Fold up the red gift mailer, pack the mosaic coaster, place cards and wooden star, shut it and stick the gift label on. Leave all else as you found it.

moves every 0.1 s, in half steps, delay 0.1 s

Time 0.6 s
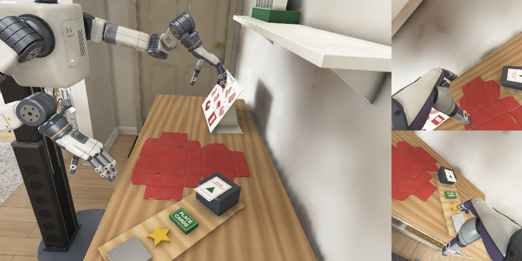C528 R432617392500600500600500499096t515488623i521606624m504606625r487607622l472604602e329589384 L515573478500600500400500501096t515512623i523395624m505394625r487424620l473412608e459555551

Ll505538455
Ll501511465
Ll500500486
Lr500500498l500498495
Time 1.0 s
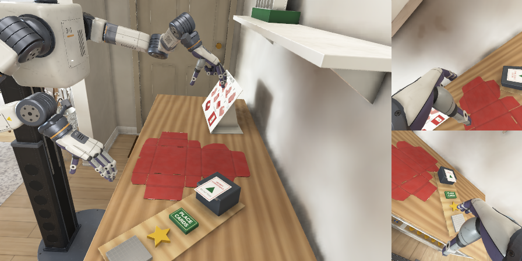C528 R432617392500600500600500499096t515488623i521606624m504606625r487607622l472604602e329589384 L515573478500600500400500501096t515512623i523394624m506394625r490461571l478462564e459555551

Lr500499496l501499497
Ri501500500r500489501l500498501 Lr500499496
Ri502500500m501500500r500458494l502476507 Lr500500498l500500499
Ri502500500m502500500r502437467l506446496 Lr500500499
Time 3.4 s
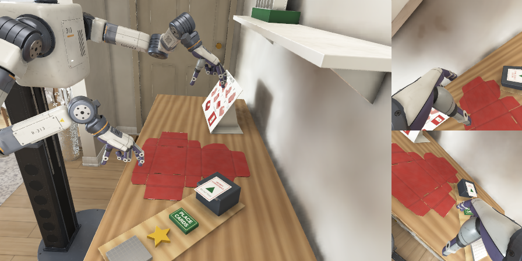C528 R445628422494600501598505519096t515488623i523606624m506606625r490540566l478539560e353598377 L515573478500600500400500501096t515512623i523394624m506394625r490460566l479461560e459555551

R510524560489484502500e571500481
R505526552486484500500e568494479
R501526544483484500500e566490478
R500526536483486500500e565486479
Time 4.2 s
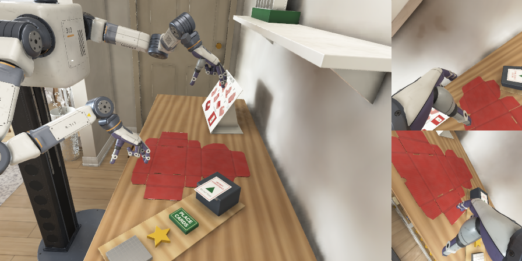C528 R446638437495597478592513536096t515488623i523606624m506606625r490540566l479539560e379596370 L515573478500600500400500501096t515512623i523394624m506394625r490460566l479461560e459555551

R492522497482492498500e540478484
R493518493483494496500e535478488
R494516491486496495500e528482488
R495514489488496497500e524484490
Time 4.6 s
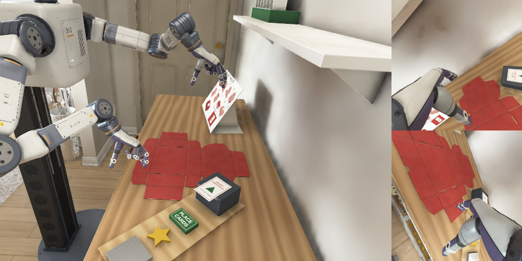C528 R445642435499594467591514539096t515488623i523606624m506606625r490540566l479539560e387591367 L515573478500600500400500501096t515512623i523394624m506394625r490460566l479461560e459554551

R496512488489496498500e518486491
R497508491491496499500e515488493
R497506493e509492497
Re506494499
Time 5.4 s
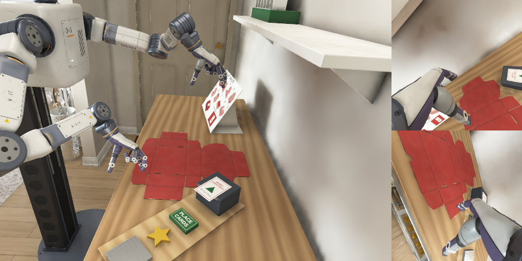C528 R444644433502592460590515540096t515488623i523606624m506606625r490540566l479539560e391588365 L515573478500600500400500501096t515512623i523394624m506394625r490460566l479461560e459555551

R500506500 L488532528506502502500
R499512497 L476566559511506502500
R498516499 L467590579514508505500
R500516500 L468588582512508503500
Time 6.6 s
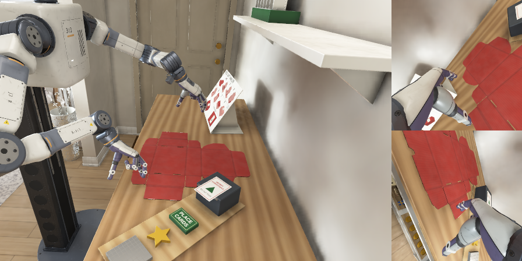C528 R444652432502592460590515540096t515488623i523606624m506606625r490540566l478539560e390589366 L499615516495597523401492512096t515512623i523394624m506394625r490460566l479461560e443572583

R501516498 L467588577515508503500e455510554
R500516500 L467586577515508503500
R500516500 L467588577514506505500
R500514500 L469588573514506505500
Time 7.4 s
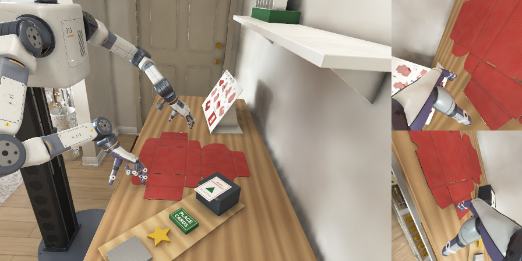C528 R444658432502592460590515540096t515488623i523606624m506606625r490540566l478539560e389591367 L487650543493592539403484519096t515512623i523394624m506394625r490460566l479461560e426578598

R500508500 L500556500500500500500
R500504500 L501524498
hold
hold
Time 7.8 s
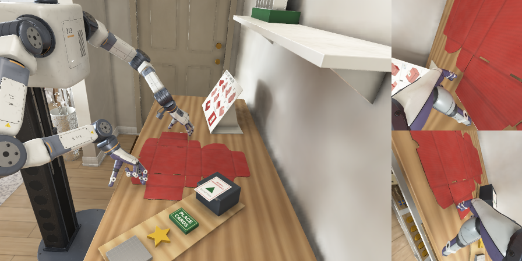C528 R444660432502592460590515540096t515488623i523606624m506606625r490540566l479539560e388592367 L487660544493592540403484519096t515512623i523394624m506394625r490460566l479461560e425582596

hold
R501512498 L502510497
R504522498501502503500 L503522495
R504530498 L503530492
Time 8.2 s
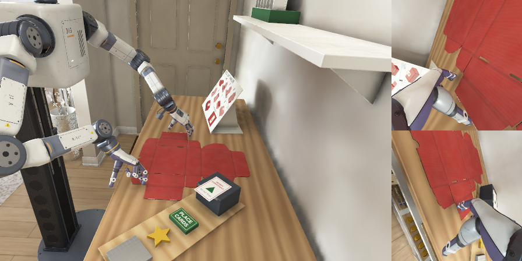C528 R444661432502592460590515540096t515488623i523606624m506606625r490540566l478539560e388592367 L487661543493592540403485519096t515512623i523394624m506394625r490460566l479461560e425582596

R504526498500502500500 L503528492
R501518498 L503518495
hold
Ri502500500 Li502499500
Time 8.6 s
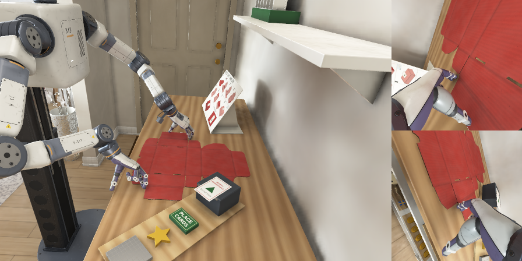C528 R444664432502592460591515539096t515488623i522606624m506606625r490540566l479539560e388593369 L487664542494592539403485519096t515512623i522395624m506394625r490460566l479461560e425585593

R504506498
Li503499500
R504506501i503500500 L497506498i503498499
R510504507498502503500 L491504492501502503500
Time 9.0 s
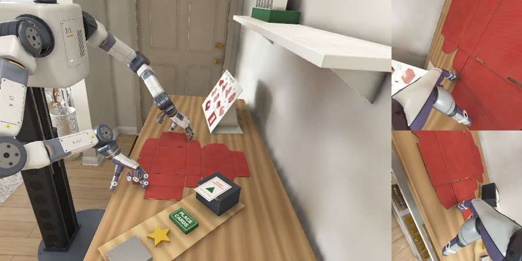C528 R445664432502592460591514539096t515488623i522605624m506606625r490540566l478539560e388594369 L488665542494592539403486519096t515512623i522395625m506394625r490460566l479461560e425585593

R510502514i503501500 L487502494i504498499
R504504519499498504500i504503499 L487502508501500503500
R491504528501490503500e510506510 L484502528501498503500i503501501
R478504539499482502500 L475502543501496503500i502503501
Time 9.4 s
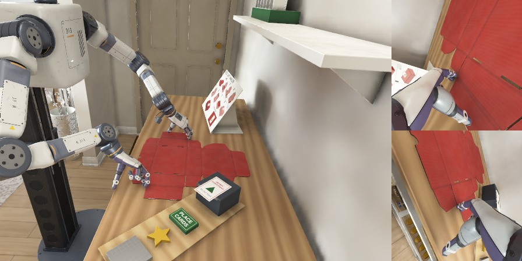C528 R446664434502592460591515539096t515488623i523604625m506606625r490540566l478539560e389595370 L486664542494592539403486519096t515512623i525391623m506394625r490460566l479461560e424585594

R468504543499476502500i503504499 L465502551i500505502
R460502541498474503500m501501500 L459504549i500505502
R452502530499470504500 L451504539i499505502
R447504517501470503500i504502499 L444504525i500506502
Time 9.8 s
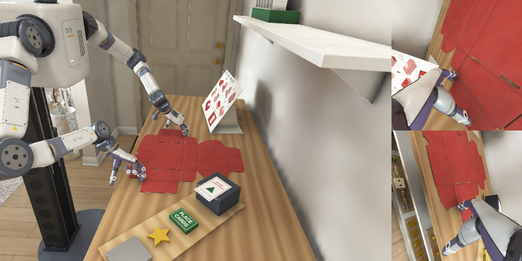C528 R440664442508591460584515552096t515488623i524606624m506607625r490540566l479539560e389596372 L479664551494592539403486518096t515512623i525391623m506394625r490460566l479461560e419582601

R443504498501470503500i503502499 L438502509i500506502e475490522
R440504485499470502500 L436502495i501505501
R440504474498472503500 L438502481i501506501
R442504468498476503500i502499500 L439504473i502505501
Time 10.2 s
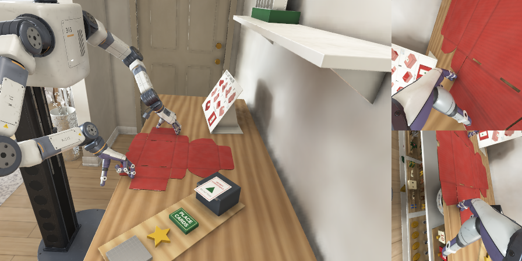C528 R430664441516592463573515567096t515488623i525608623m506607625r490540566l479539560e385592367 L468664552494592539403486517096t515512623i523395624m506394625r490460566l479461560e413581605

R446504463501480503500i502498500m501499500 L442504468501504503500i502508503
R447504461501484503500i501496501 L446504465501508503500i502508503
R448506462i500493503m500499500 L448504469501512503500i502510503
R448510467i499492503 L449506472499518504500i503505501
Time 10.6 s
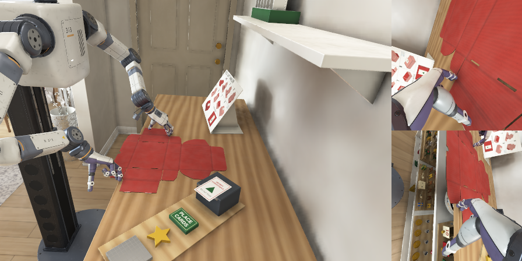C528 R420665434519592465564515575096t515488623i526606623m507606625r490540566l479539560e380583359 L458664546495592539403486520096t515512623i522400626m506394625r490460566l479461560e411583605

R453510477i499499501 L455506484499520504500
R461506490i499503499 L462506496502516504500i503501500
R474496499 L473502504502510504500i503503501
R486482503i499504499 L487492505e502488511
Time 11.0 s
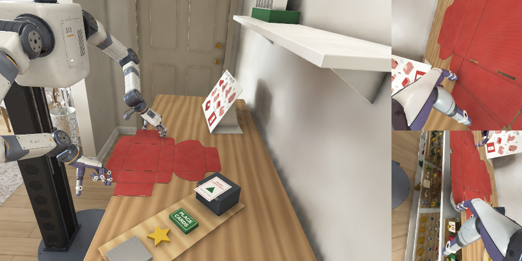C528 R412666430519592465564515576096t515488623i524602625m507606625r490540566l479539560e375578356 L451664544499592540406486530096t515512623i523400626m506394625r490460566l479461560e408584606

R493474500i500505499 L497484505i503504501e506484509
R497470498 L501480503501498503500i502502500
R498476496 L503482502i500495499
R499486497i500499500 L502490501i498491498
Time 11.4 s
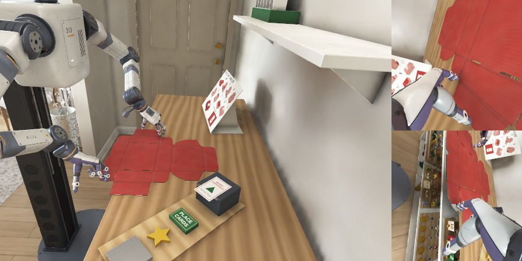C528 R410661430519592465564516576096t515488623i524606624m507606625r490540566l478539560e375576355 L450661544498591540406485531096t515512623i526404627m506394625r490460566l479461560e408581608

hold
R500500500 Li499496499
hold
hold
Le482512502
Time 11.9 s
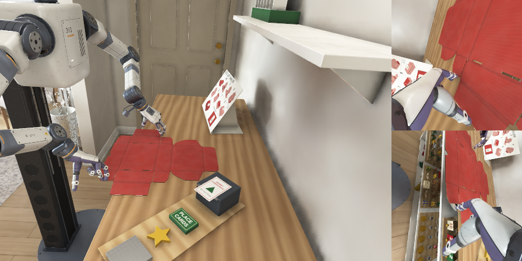C528 R410660430519592465564516576096t515488623i523601626m507606625r490540566l478539560e375574355 L451660544498591541406484530096t515512623i524395625m506394625r490460566l479461560e408581608

Le463524501
Le451534498
Le449534497
Le448534494
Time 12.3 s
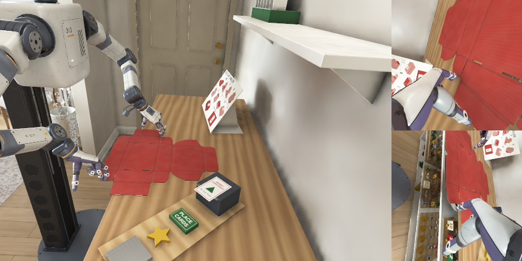C528 R410660430519592465564516576096t515488623i523601626m507606625r490540566l479539560e375575355 L451660544498591541406484530096t515512623i524396625m506394625r490460566l479461560e403585607

Le446534490
Le445536484
L500500500e445536481
Le444536479
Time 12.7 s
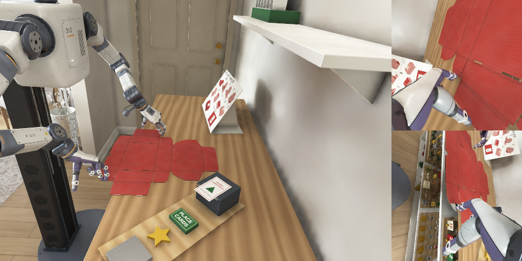C528 R410660430519592465564516576096t515488623i523601626m507606625r490540566l479539560e375575355 L451660544497591540406484530096t515512623i524396625m506394625r490460566l479461560e390593604

Le449532479
hold
hold
hold
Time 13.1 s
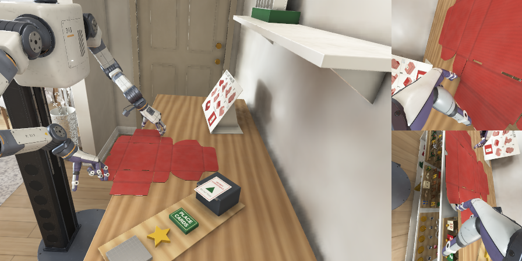C528 R410660430519592465564516576096t515488623i523601626m507606625r490540566l479539560e375575355 L450660544498591540406484530096t515512623i524396625m506394625r490460566l479461560e384597601

hold
hold
R508498535504510501500e509534518 L512498511490514500500
R517496570511518502500 L526494523483526500500
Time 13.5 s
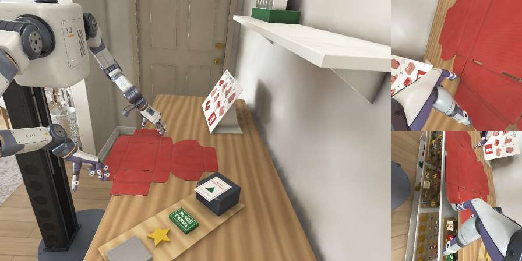C528 R410660430519592465564516576096t515488623i523601626m507606625r490540566l479539560e375575355 L451660544498591540406484530096t515512623i524396625m506394625r490460566l479461560e384597601

R525494595515524503500 L536492532478534500500
R525494595515524503500 L536492532477536501500
R524494592515524503500 L535490531477536501500
R523494591516524501500 L534488528478536500500
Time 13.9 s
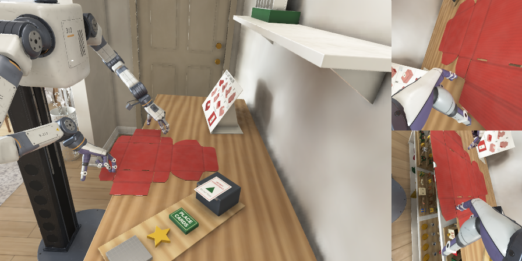C528 R413659446513595471573511567096t515488623i523601626m507606625r490540566l479539560e376589364 L456659549504596529414489550096t515512623i524396625m506394625r490460566l479461560e385586611

R524494592516524501500e508574576 L534490528478536500500
R523496591516522501500e511568580 L534492528477534501500
R523496584513520502500e508558576 L534492528477532501500
R520496574511520502500e502548572 L531494526480528501500
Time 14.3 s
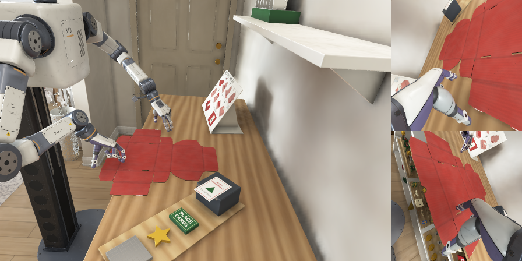C528 R417659464507598479583506556096t515488623i523601626m507606625r490540566l479539560e377603378 L463658554509599514429497570096t515512623i524396625m506394625r490460566l479461560e390574618

R517496567511518502500e501540569 L529494525483524500500
R514496561512516501500e501534562 L524494521486522500500
R514496558510514500500 L524494521488520499500
R514496558509514501500 L524494519486522500500
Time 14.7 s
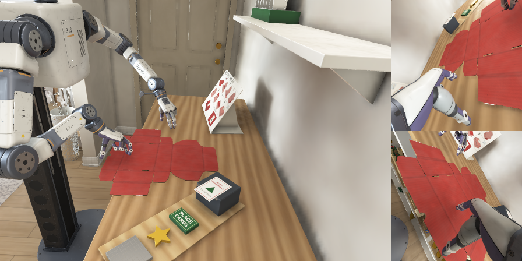C528 R421658478504599486589503545096t515488623i523601626m507606625r490540566l479539560e378612392 L469656558510599500442506581096t515512623i524396625m506394625r490460566l479461560e397566620

R517496567511518502500 L528494519483526500500
R519496581515522503500 L533492523480532501500
R523496591516524501500e503526592 L537492528478536500500
R522496588516522501500 L535492527478534500500
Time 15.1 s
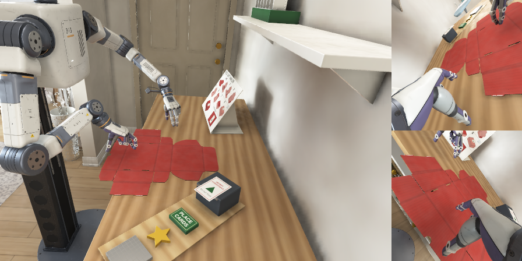C528 R424657491501600493594502534096t515488623i523601626m507606625r490540566l478539560e377617406 L474655562509599489456514589096t515512623i524396625m506394625r490460566l479461560e398569618

R516496557 L525494517484522499500
R506498523504506501500 L513496506493510500500
hold
hold
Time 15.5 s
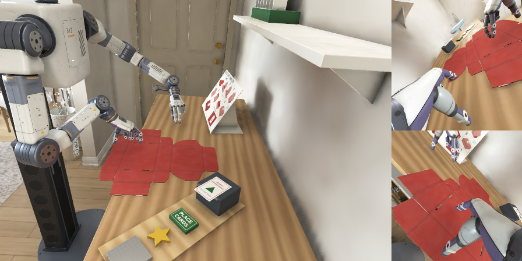C528 R427657503500600500597500525096t515488623i523601626m507606625r490540566l479539560e378620418 L479654565507597476471525592096t515512623i524396625m506394625r490460566l479461560e402575614

hold
hold
hold
L499502502
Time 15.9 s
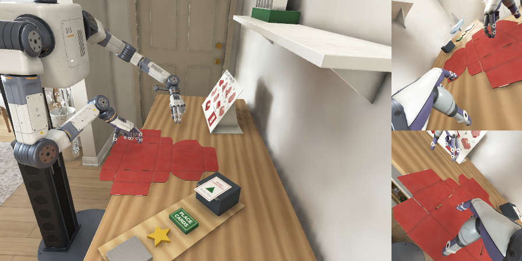C528 R426657503500600500597500525096t515488623i523601626m507606625r490540566l479539560e377620418 L479654565507597477471524593096t515512623i524396625m506394625r490460566l479461560e402575614

hold
hold
hold
R517500461496496499500 L488502499509494497500
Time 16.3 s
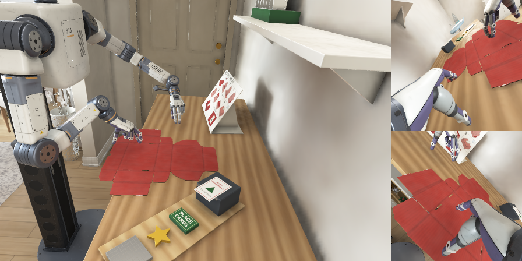C528 R426657503500600500597500525096t515488623i523601626m507606625r490540566l478539560e377620418 L479654565507597477471524593096t515512623i524396625m506394625r490460566l479461560e402575614

R532500418488492499500 L473504496518486495500
R543500391484490499500e527478412 L464502492523482494500
R541498390486490500500e528472410 L464500490523482494500
R544498390486490500500e528466410 L464502492523482494500
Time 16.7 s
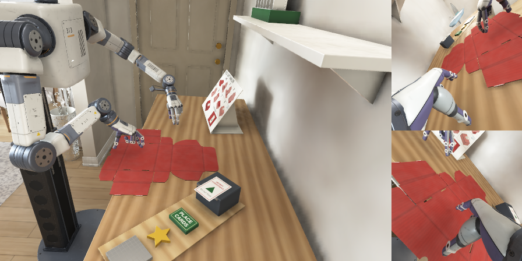C528 R431657491500600494596502529096t515488623i523601626m507606625r490540566l479539560e380618408 L475655565510599487465516592096t515512623i524396625m506394625r490460566l479461560e398570618

R543500391484490499500e521462413 L465504495523482494500
R539502398484492499500e518460420 L469502496521484495500
R536500406487492498500e515458428 L470500494521484495500
R535500407488492499500e514454430 L470502491519486496500
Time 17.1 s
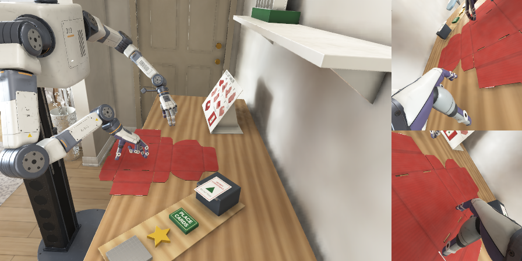C528 R440657469502599484594504535096t515488623i523601626m507606625r490540566l479539560e385611391 L468655565514599504455503589096t515512623i524396625m506394625r490460566l479461560e395563622

R537500404487492501500 L468502490521484495500
R540500399486492500500 L468506493521484495500e470522498
R540500396484490499500 L469508496522482493500
R541502395484490499500 L471512497521484495500
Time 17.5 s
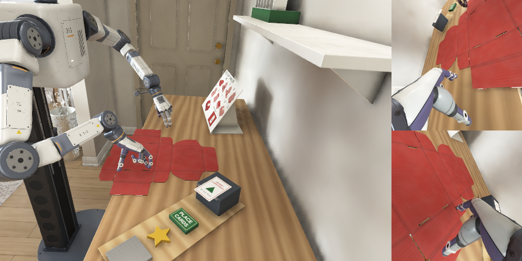C528 R447657450503597476592507539096t515488623i523601626m507606625r490540566l479539560e388601377 L462656563516597519446493584096t515512623i524396625m506394625r490460566l479461560e392563622

R539504393486490500500 L476516496518486495500
R533510409488492499500 L484522499512490496500
R522526440 L489530498507494497500
R508540474496498499500 L493532500504498498500
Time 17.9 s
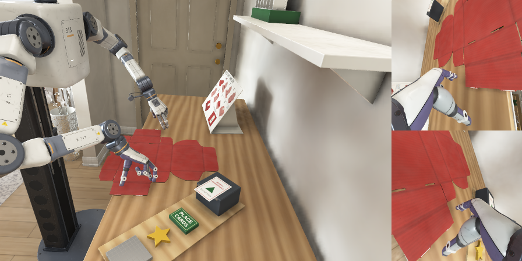C528 R455657430506594467589510544096t515488623i523601626m507606625r490540566l479539560e388590366 L457659563517594531438485577096t515512623i524396625m506394625r490460566l479461560e388569621

R497544493 L494532501
R493536500 L494526501
R483520500 L493516500
R476506500500502500500e492496494 L489506498
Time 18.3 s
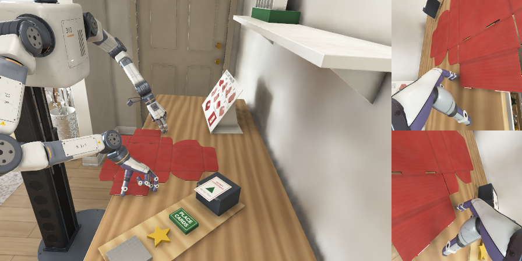C528 R456665427506593465589511545096t515488623i523601626m507606625r490540566l479539560e387591366 L456664563517593533437485576096t515512623i524396625m506394625r490460566l479461560e387573619

R471504500500504500500i501505498 L489504498502502501500
R472502498500506500500i502505498 L491504499502506501500
R471502500499506502500 L494504498502508501500i503499500
R474502499
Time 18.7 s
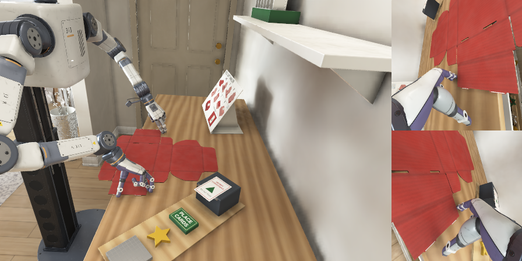C528 R451665427507594465590510543096t515488623i523604625m507606625r490540566l479539560e385590366 L455665563518593532438485577096t515512623i522395624m506394625r490460566l479461560e386572619

R486502500499502502500i502504499 Li504499500
R498496499 L500498500501502503500
R511482498 L508488498
R515462506502500501500 L516476499
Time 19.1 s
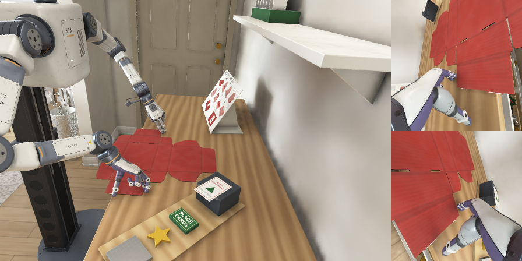C528 R448665426505593465591510541096t515488623i524608624m507606625r490540566l479539560e383590365 L454664562519593532439486578096t515512623i524393624m506394625r490460566l479461560e386572619

R505440521503502502500i499498501 L522466500499502502500
R489442544506504502500 L522458503496504502500i499500500
R475464575510506500500 L524450504492506502500i498500500
R469488598513506499500 L525456505488510504500
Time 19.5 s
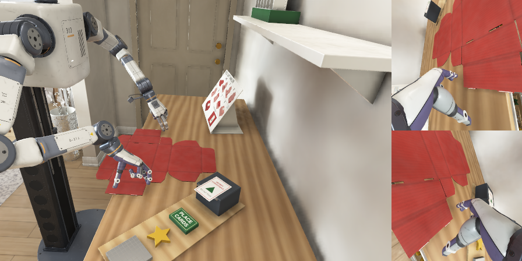C528 R449656430504594467591510540096t515488623i524607624m507606625r490540566l478539560e385590365 L458659562518593531441485579096t515512623i525395624m506394625r490460566l479461560e389569621

R469500609514508500500e502566567 L526476508484512506500
R470504608513508502500 L529494510480514508500
R471504606513508502500 L529502510478514507500
R469504605514506500500 L531500512477514506500
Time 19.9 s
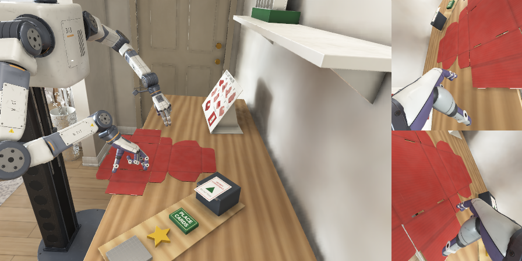C528 R442655450503597475593507537096t515488623i524606624m507606625r490540566l479539560e385601377 L463653563517597520448492585096t515512623i524395624m506394625r490460566l479461560e392562622

R469502605514506500500 L531500512478514504500
R469504602514508500500e492546579 L531500512478516504500
R469504605514508500500e491542584 L530502509477516506500
R470504608514508500500e487536586 L530502509475516507500
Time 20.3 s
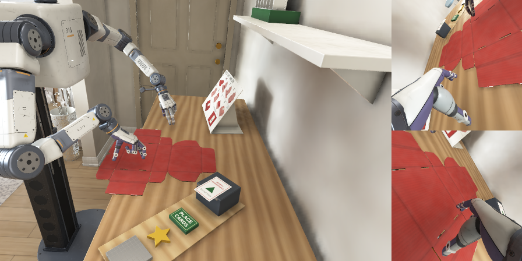C528 R436655470501599484594504533096t515488623i524606624m507606625r490540566l479539560e383612392 L469653565515599504456503590096t515512623i524395624m506394625r490460566l479461560e396561622

R469502609514508500500e483532588 L530502509477516506500
R468504607514508500500 L530502509477516506500
R468504607514506500500 L530502509477516506500
R470502596514506500500 L529502508479514505500
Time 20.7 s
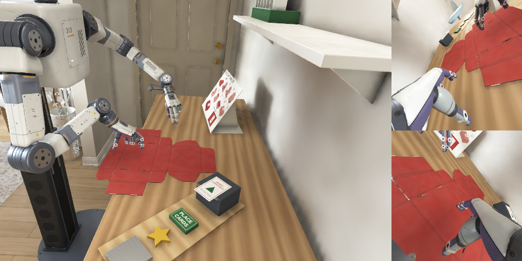C528 R430656492500600494596502527096t515488623i524606624m507606625r490540566l479539560e380618409 L474654567510599487466516593096t515512623i524395624m506394625r490460566l479461560e398568619

R484500559 L518502505488508504500
hold
R500500500
hold
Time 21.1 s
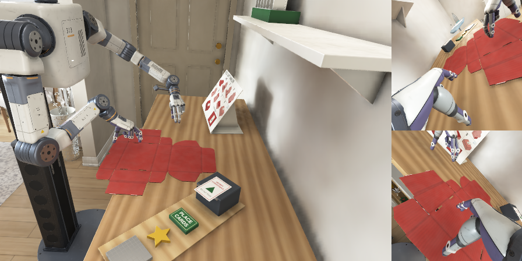C528 R426657505500600500597500525096t515488623i524606624m507606625r490540566l479539560e377620420 L478654568507597477471524593096t515512623i524395624m506394625r490460566l479461560e402573615

hold
L500500500
hold
L499500497
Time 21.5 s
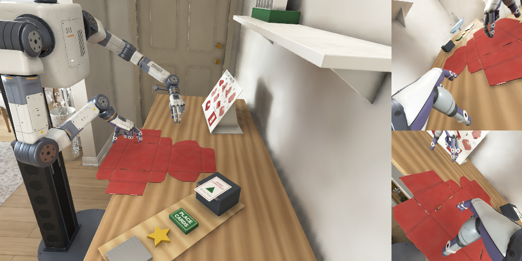C528 R426657505500600500597500525096t515488623i524606624m507606625r490540566l479539560e376620420 L478654567507597477471524593096t515512623i524395624m506394625r490460566l479461560e402573615

hold
hold
hold
Lt507503499i498495498m498495499r500505500l502503501
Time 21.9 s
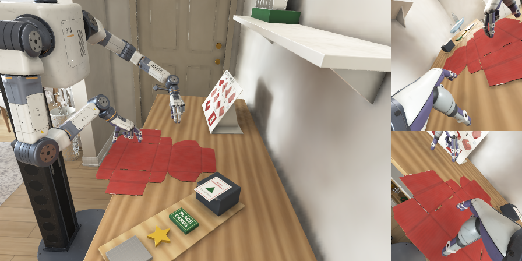C528 R426656505500600500597500525096t515488623i524606624m507606625r490540566l479539560e377620420 L478654567507597477471524593096t515512623i524395624m506394625r490460566l479461560e402573615

Lt517513494i499492497m498483495r500501506l501500505
Lt515518491i500493497m499483495r499498509l500499507
Lt512516491i502493497m500484494r498498509l498499508
Lt512509493i502493497m500484492r498497509l498498508
